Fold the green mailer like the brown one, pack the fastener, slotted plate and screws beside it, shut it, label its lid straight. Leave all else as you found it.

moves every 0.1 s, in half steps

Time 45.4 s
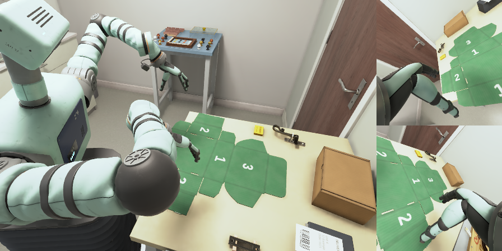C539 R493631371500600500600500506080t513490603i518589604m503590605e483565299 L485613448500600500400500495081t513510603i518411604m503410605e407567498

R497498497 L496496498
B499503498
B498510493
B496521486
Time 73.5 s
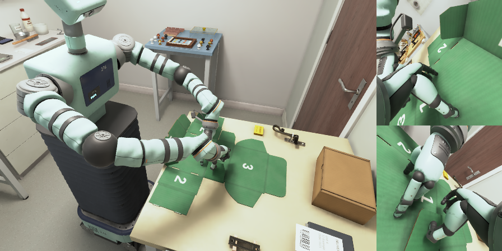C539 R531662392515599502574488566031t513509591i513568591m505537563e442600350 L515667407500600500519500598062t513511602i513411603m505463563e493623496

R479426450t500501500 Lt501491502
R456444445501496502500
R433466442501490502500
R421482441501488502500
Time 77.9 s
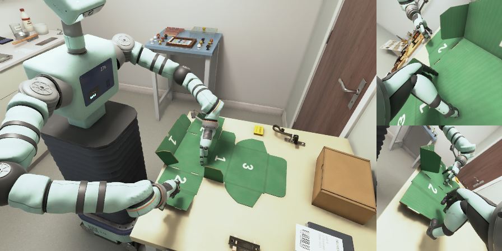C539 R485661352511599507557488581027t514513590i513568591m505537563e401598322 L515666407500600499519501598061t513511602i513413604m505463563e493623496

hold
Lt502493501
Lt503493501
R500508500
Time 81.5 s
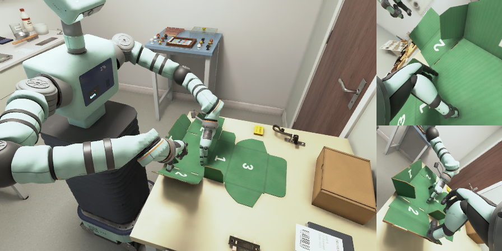C539 R491633368511599507557488581029t513510591i513568591m505537563e406585324 L515667407500600499520501598061t513511602i513412604m505463563e493623496

R503500500
R503500500
hold
hold
Li501514503
hold
hold
hold
hold
hold
Lt504493502
hold
hold
hold
Lt504492502
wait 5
Lt504493501
hold
hold
Rt500500501i500501502
Rt501497506i500505508m499500509 Lt503494501
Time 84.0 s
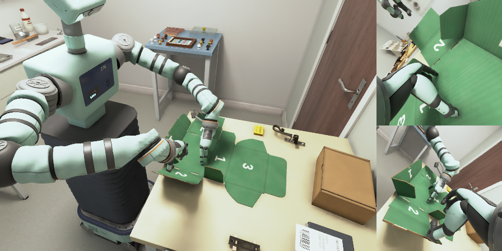C539 R491633368511599507557488581029t513510591i513568591m505537563e406585324 L515666407500600499520501598061t513511602i513413604m505463563e493623495

Rt502490512i502513513m498512529
Rt499483511i503516510m498531539
Rt500483506i504512505m499548531
Rt501489502i504505501m500537514
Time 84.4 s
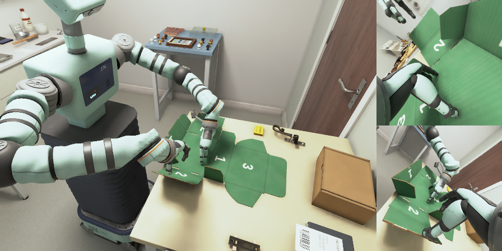C539 R491633368511599507557488581068t513494603i515586604m503564603e406585324 L515667407500600499520501598061t513511602i513413604m505463563e493623496

Rt500496500i502503499m500522501
Rt499499500i501502500m500511500
Rm500507500
R505500506t499499500 L500524506t502492503
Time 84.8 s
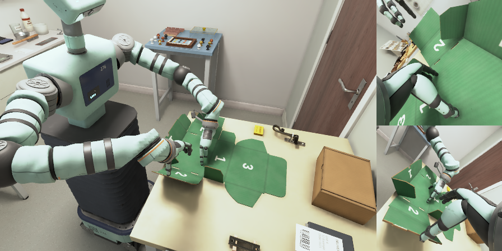C539 R491633368511599507557488581080t513490603i518589604m503589606e406585324 L515667407500600499520501598061t513511602i513413604m505463563e493623496

R521500534498498501500e530494511 L502498512502494499500t501488500i500514495
R540502566497496505500e559494523 L508472519497490497500t500481493i500516489
R545502585497496505500e575498533 L521456532495488497500t499483488i500514487
R544500589495496504500e576494540 L528454542495488497500t499490490i500502495
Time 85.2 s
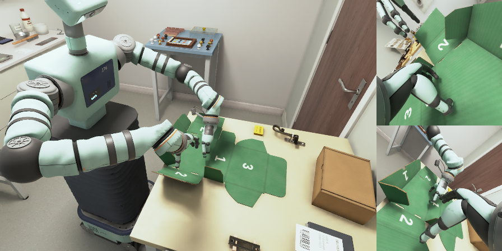C539 R499635379508600506556491583080t513489603i518589604m503590605e417584329 L518662410501600498514502599034t513493597i513430595m505463563e495621501

R538510586495498504500 L536468548495488497500t500490498i501509498m500500498
R535524578495498504500 L543480550497488497500t500502499i500501498m500501500
R530548564498496504500 L548488551497488497500t500498499i500502499
R523570549498496504500 L551494551496488498500t500504498i500497498m500500501
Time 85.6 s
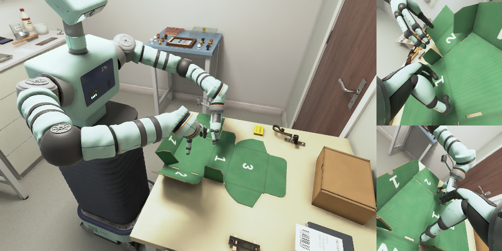C539 R507640396504600503554496584080t513489603i518589604m503590605e432586338 L528657421504600495505505600028t513489593i513434592m505464562e496619510

R517580538495496504500 L551498551495488497500t500500498
R514578535495498504500 L550502550495488497500t500501498i500499499
R510568531497498503500 L547508549496490495500
R508556525498498501500e526534531 L542514546497490497500
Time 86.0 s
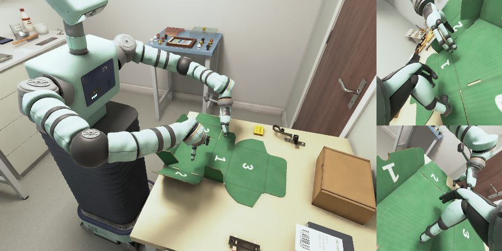C539 R510657404500600500552500586080t513489603i518589604m503590605e440595346 L539658431507599491496509600029t513490591i513432591m505463563e495620517

R503552513 L535518541497490497500
R498548504 L531518534497492497500
R496534501 L526516528497494497500
R495522497 L519514523499494498500
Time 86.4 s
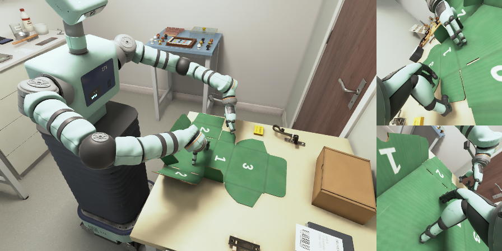C539 R511666406501600501552499586080t513489603i518589604m503590604e441600348 L547662439509599490490511599029t513490591i513432591m505463563e493622520

R497526497 L512510514
R499528498 L507504505
Rm500499502
hold
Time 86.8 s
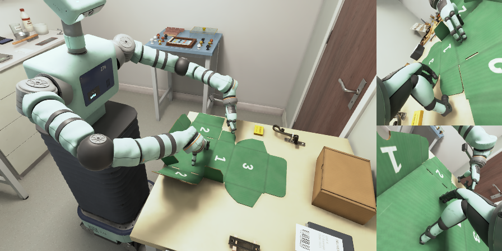C539 R511666406502600502552497585080t512488603i518589604m503590604e441602348 L548663441510599490489512599029t513490591i513432591m505463563e493622520

Rt501502501
Rm500499503
hold
Rt501503501
Rm500500503 L504500499
Rt501504501 L506502498
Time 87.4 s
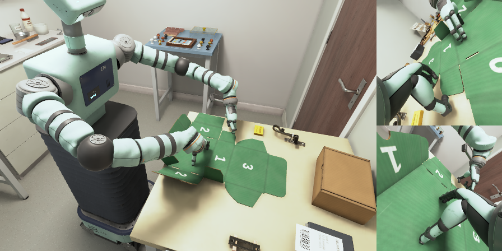C539 R511666406503600502552497585080t513488603i518589604m504590604e441602348 L548663441510599490489511599029t513490591i513432591m505463563e493623520

Rm499500503
hold
hold
Rt500504502 L503502500
L504516499
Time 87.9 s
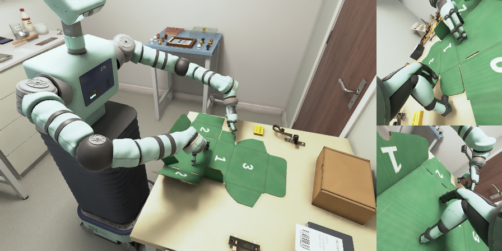C539 R511666406503600503552496585080t513488603i518589604m504590605e441602348 L549664441510599490489511599029t513490591i513432591m505463563e493623519

Rt500505501 L503528497
Rt501505501 L503526497500502500500
Rm499499502 L502518496
L500508494
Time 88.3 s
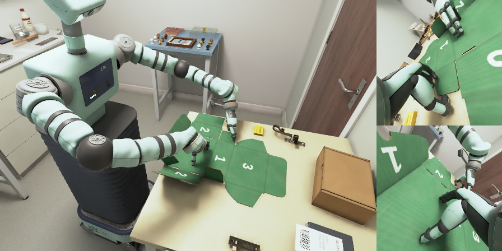C539 R511666406503600503552496585080t513488603i518589604m504590605e441602348 L549669440510599490490511599029t513490591i513432591m505463563e492625517

L499502493
L498500491
Rt501506502 L498500488
L499500490
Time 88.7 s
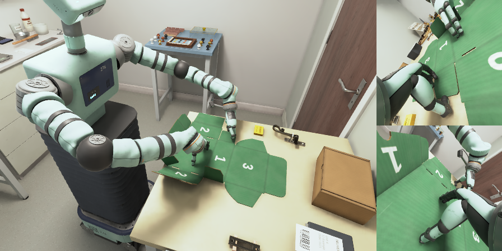C539 R511666406503600503552496586080t513489603i518589604m504590605e441602348 L548669439510599490490511599030t512490591i513432591m505463563e492625517

L499498493t501498500
Rt501507502m499499502 L499494493
Rt501508502 L499488493t502497499
L501478492
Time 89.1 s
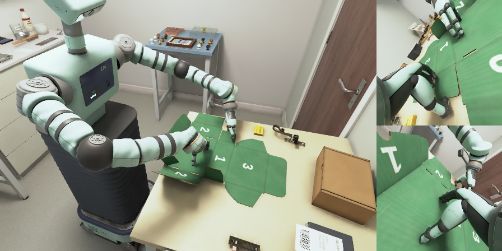C539 R511666406503600503552496586080t513488603i518589604m504589605e441602348 L548668438510599490490511599032t511492592i513432591m505463563e493625517

Rt501509502 L498470488t503496498
L494460481t503495498
L490452469
L484452453t504495497
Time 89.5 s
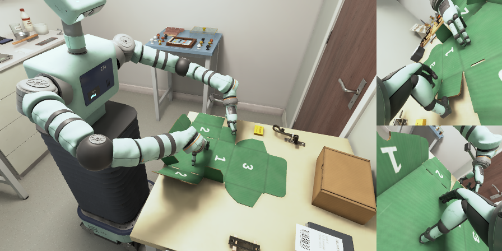C539 R511666406503600503552496586080t513489603i518589604m503589605e441602348 L547659436510599490490511599031t511491591i513432591m505463563e494621517

Rt501507501m499500502 L481460440t504495497
Rt501506501 L476478431t504496498
Rt501505500 L476496428
Rt501504500 L480510436t502501500
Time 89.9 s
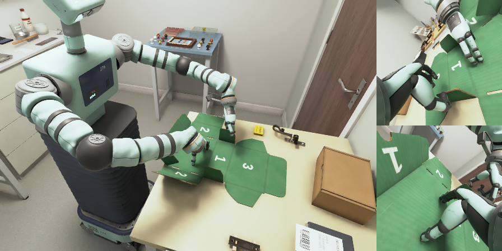C539 R511666406502600502552497586080t512491603i518589604m503591605e441602348 L542652424510599490490511599025t514485589i513432591m505463563e496617509

Rm499498502 L483520446t501503500
Rm499497502 L487532456t500503500
L493542467t499504500
L498546476t499504500
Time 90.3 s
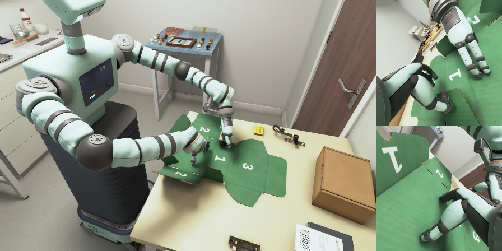C539 R511666406502600502552497586080t513490602i518589604m504591605e441602348 L538659412510599490490511599027t515487590i513432591m505463563e495620501

Rm498496502 L499544483t499504500
L498536491t499503500
L500524497t499502500
Lt499502500
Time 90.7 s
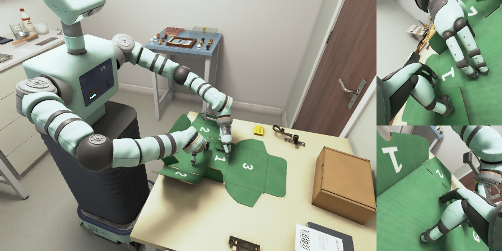C539 R511666406502600502552497586080t513490602i518589604m503591605e441602348 L537666409510599490490511599030t514490591i513432591m505463563e493624497

L503504503t499501500
Rm499496502
Rm499495502 L504498505
L509474514t499501499
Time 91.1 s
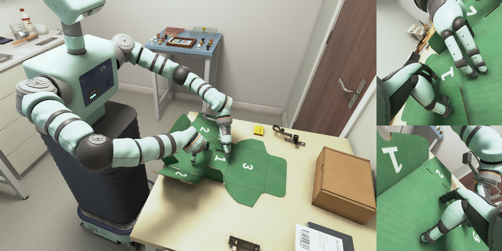C539 R511666406502600502552497586080t513490602i518589604m503591605e441602348 L538666410510599490490511599030t513490591i513432591m505463563e493624498

L513446525
Rm499495502 L517430538
L517426551498498501500t500499500
Rm499494502 L494442570499492498500t501499500
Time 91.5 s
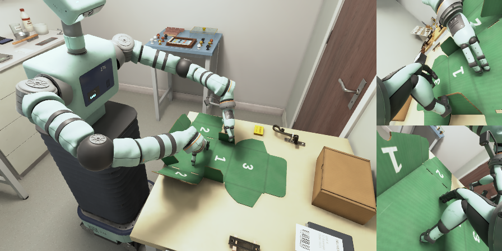C539 R511666406502600502551497586080t513490602i518589604m503591605e441602348 L540651419511599489488512599030t512490591i513432591m505463563e496618506

L466464587500486497500
Rm499494503 L446478591502484499500
L436484585502484499500
L424490572502484499500
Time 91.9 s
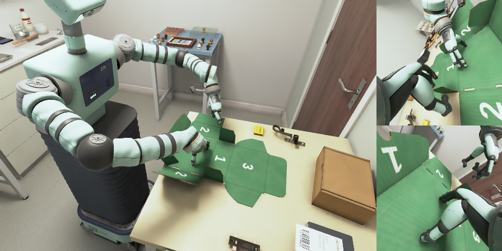C539 R511666406502600502552497586080t513489602i518589604m503590604e441602348 L530646436515599491478512597029t513489591i513432591m505463563e493615530

Rm499494503 L413496561502484499500
L407500555502484499500
L408504552503484497500
L411508549502484499500
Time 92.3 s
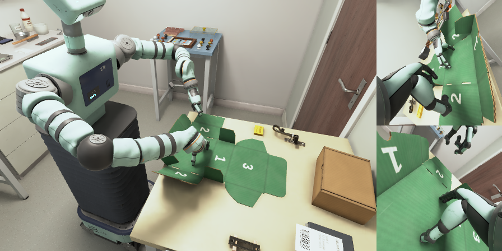C539 R511666406502600502552497586080t513489602i518589604m503590605e441602348 L507646450519598495465512593029t513489591i513432591m505463563e486613546

Rm499493503 L418514543502486499500
L436524533502488499500
L456528522502490499500
Rm499493504 L478518508
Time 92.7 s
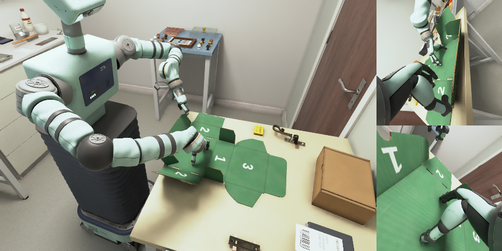C539 R511666406502600502552497586080t513489602i518589604m503590605e441602348 L494650457522598497457513590029t513489591i513432591m505463563e480615553

hold
L503502500
hold
L503500500
L504510499
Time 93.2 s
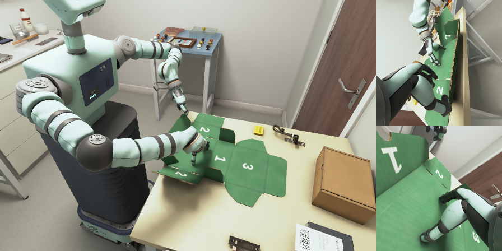C539 R511666406503600503552496586080t513490602i518589604m503590606e441602348 L494651457521598497457512590029t513489591i513432591m505463563e480615553

Rm500494502 L506532498
L515550493500504503500
L531556481498514501500
L537546476500522500500
